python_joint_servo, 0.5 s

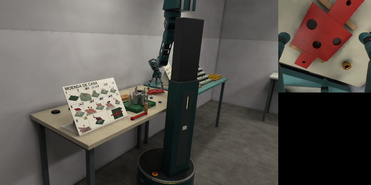R joints 18 18 69 -24 -113 -40, 412 -147 73, 9 -2 -100, 94 32 8, 148, tips 0 -83 153, 71 41 153, -72 41 152. Torso joints 839. Base. Camera -1231 1175 576, 80 -54 -27, -55 -83 4
arm.servo_j([0.309, 0.307, 1.210, -0.421, -1.981, -0.700])
arm.gripper.move(0.148)
arm.move_thumb(0.000, -0.083, 0.153)
arm.move_index(0.071, 0.041, 0.153)
arm.move_middle(-0.072, 0.041, 0.152)
torso.move(0.839)
base.move(0.000, 0.000, 0.000)

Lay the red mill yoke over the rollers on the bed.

arm.servo_j([0.324, 0.310, 1.158, -0.389, -1.984, -0.629])
arm.gripper.move(0.147)
arm.move_thumb(0.000, -0.082, 0.153)
arm.move_index(0.072, 0.041, 0.152)
arm.move_middle(-0.072, 0.042, 0.152)
